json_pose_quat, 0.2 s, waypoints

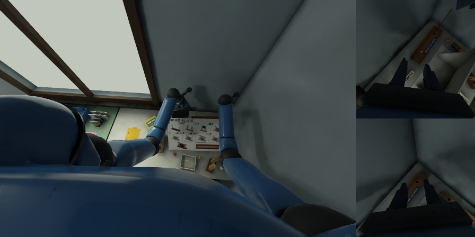R 680 -167 255, 47 -24 -85, -45 -89 0, 42. L 615 95 257, 36 -38 -85, -73 -69 0, 42. Base. Camera 94 19 974, 48 14 -87, 29 -96 0
{"right": {"position": [0.680, -0.167, 0.255], "rotation": [0.063, 0.936, -0.222, 0.267], "gripper": 0.042}, "left": {"position": [0.615, 0.095, 0.257], "rotation": [0.108, 0.884, -0.380, 0.251], "gripper": 0.042}, "base": [0.000, 0.000, 0.000]}

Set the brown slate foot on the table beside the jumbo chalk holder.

{"right": {"position": [0.708, -0.194, 0.230], "rotation": [0.062, 0.935, -0.221, 0.269]}, "left": {"position": [0.636, 0.055, 0.230], "rotation": [0.108, 0.883, -0.379, 0.253]}}
